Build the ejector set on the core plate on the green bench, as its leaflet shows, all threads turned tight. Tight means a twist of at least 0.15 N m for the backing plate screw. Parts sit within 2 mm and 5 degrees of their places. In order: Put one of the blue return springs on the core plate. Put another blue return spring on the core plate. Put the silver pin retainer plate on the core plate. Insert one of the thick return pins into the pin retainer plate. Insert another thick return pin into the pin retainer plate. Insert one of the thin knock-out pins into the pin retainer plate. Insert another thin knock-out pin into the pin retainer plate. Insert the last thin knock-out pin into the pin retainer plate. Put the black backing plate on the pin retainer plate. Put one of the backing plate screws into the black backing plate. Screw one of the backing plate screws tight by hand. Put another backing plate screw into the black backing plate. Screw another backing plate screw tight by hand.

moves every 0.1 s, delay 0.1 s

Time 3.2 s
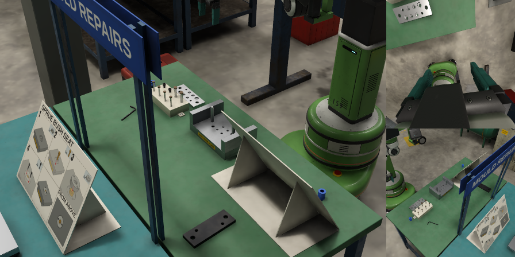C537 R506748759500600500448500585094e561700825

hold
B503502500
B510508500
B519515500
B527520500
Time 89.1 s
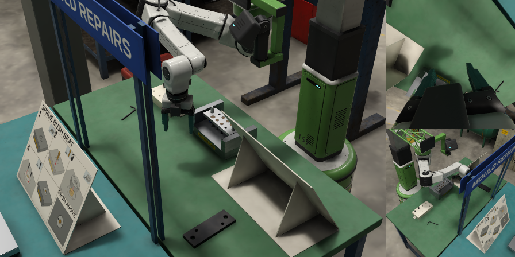C537 R478769596500600500401500516075e455696679

R501510464500509500500
R501513453500512500500
R503514447500514500500e504509446
R506514447500515500500e508509445
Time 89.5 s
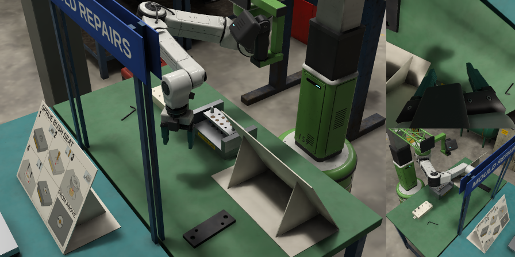C537 R478774579500600500405500531075e454699664

R510514447499516500500e510512448
R513515447499516500500e513514449
R517515448499515500500e517515448
R520515449499515501500e521514449
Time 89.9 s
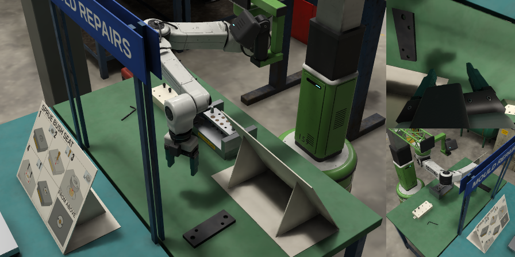C537 R482781557501600500415500552075e458704641

R522515451500515501500e524516451
R525514452499515500500e527515453
R527514454499515500500e529515457
R527513459499514500500e530514460
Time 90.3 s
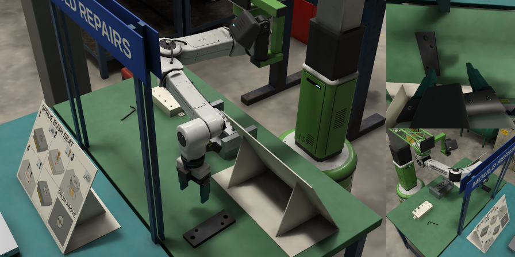C537 R492787536500600501428500570075e468711619

R521515470499510500500
R513516481499506500500
R506514491
R502509497
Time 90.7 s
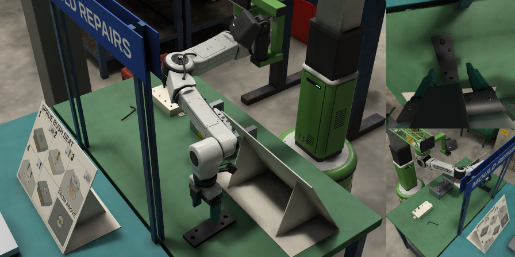C537 R499794524500600500438500579075e478717606

R500505500
hold
hold
hold
R502508500
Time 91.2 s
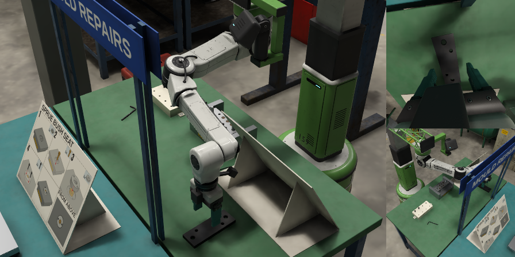C537 R500796524500600500438500579075e479719606

R504518499
R505525498e505513495
R505527499500500500460e505513495
R503523499500500500460
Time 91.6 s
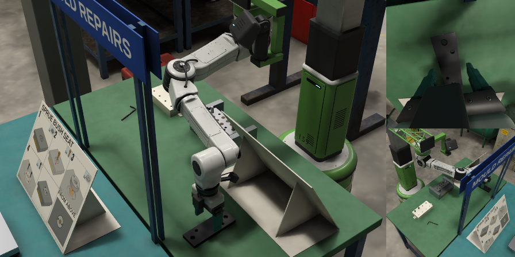C537 R501803523500600500438500578075e480723604

R501516500500500500460
R500508500500500500460
R500502500500500500460
R500500500500500500490
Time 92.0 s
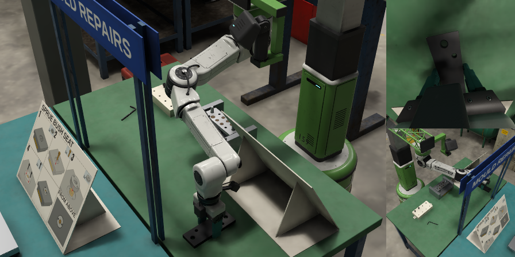C537 R502810523500600500438500578058e481727603

R500500500500500500490
R500500500500500500490
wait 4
R500490501
R498480503500499500500
R490469512499496500500
R482465524499492501500e476474524
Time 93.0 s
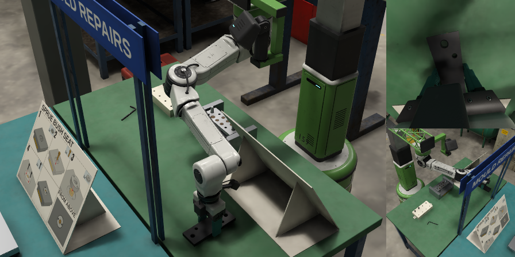C537 R501807524500600500438500578058e480726604

R474469535500488501500e471473533
R471474540500486500500e469478540
R469478543500486499500e470483543
R468478543501485500500e474483544
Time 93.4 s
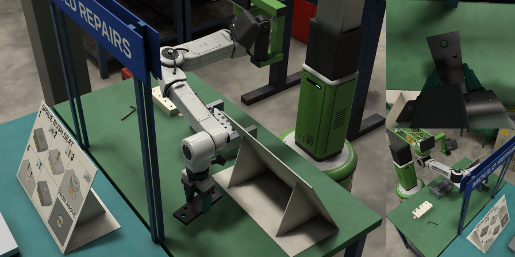C537 R492795537500600499426500567058e469716618

R469479543501485500500e478482544
R469479543500485500500e481482545
R469479544500486500500e483484548
R469478544500486500500e486485549
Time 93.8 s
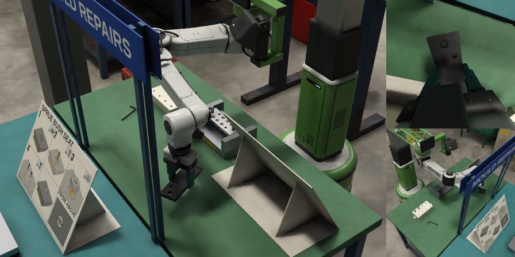C537 R478788556500600500413500549058e459709637

R468478543500485500500e490484547
R469479542500485500500e493486546
R472480539500487500500e495490544
R475482535500489500500e498490538
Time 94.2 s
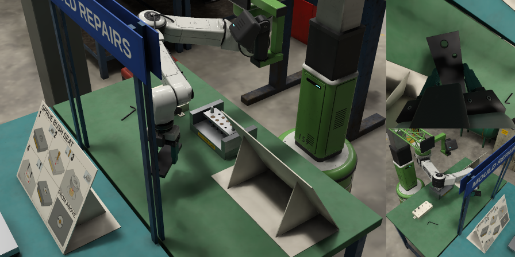C537 R465780574500600500404500529058e454703658

R481486525501491500500
R489490515500494500500
R495494506
R498496503
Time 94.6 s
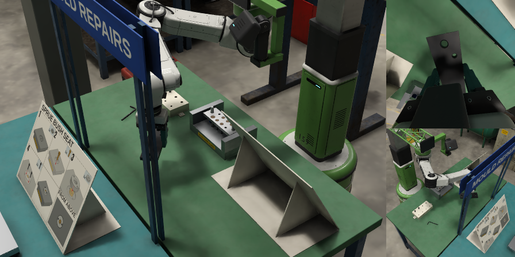C537 R457775585500600500401501516058e454701671

hold
hold
B497499500
B488497500
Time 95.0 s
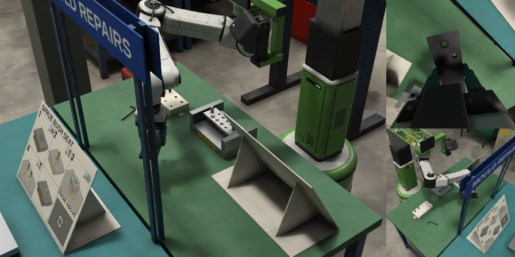C537 R457774586500600500401500515058e454701671

B476495500
B464492500
B455490500
B448489501
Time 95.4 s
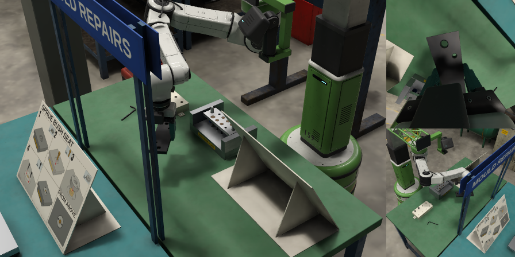C537 R466774595500600500401500515058e461701679

B443487501
B441487500
B442488500
B447488500
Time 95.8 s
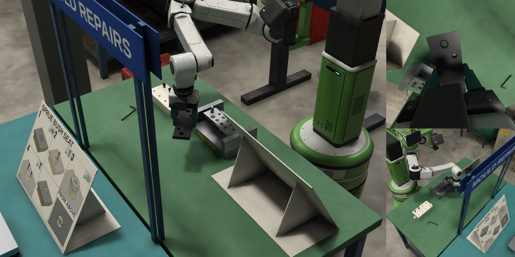C537 R485774613500600500401500515058e480701696

B455490500
B465492500
B476495501
B489498501
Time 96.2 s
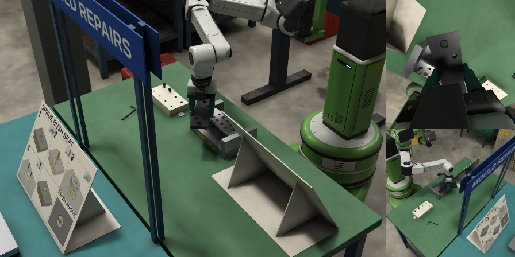C537 R499774625500600499401500515058e494701710

hold
hold
hold
hold
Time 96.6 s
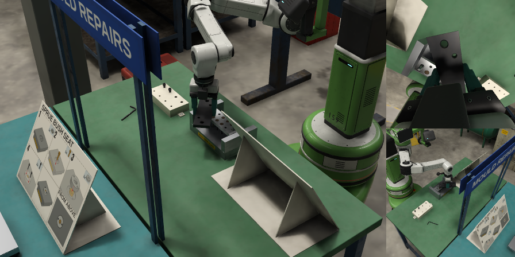C537 R500774626500600500401500515058e497701711

hold
R500498500500493500500 B500500500
R500498500500486500500
R500499500500481500500
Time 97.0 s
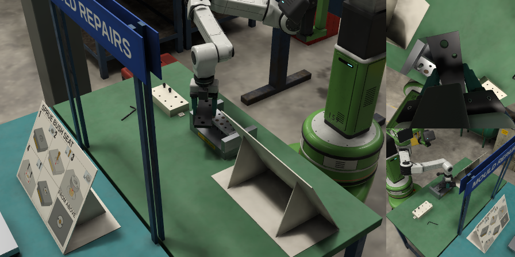C537 R500775626500600500400501508058e497701712

R499500500500478500500
R499500500500477500500e499504499
R499499500500477500500
R499500499500477501500
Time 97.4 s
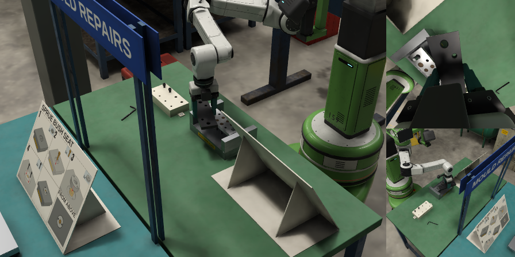C537 R499776626501600500403501475058e496704712

R499501500500478501500e499505499
R500506500500482500500e499505499
R500510500500487500500e499506499
R499509500500493500500e499506499
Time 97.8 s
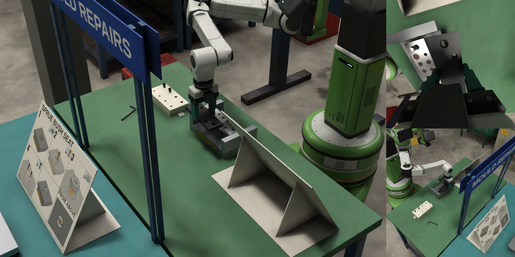C537 R499779626500600500415500448058e495707711

R500505501e500502499
R500501500
hold
hold
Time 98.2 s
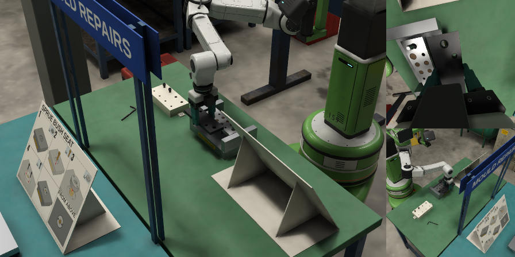C537 R499782626500600500417500444058e495709711

hold
R509497506
R518497512
R526496517
R530496520e501494515
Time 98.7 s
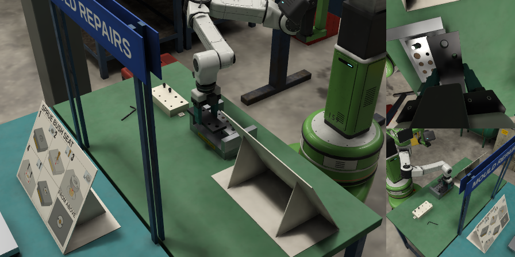C537 R502782628500600500417500444058e495708713

R530497521500499500500e501494515
R525499518e501496512
R516504511e501500504
R506509504e500504499
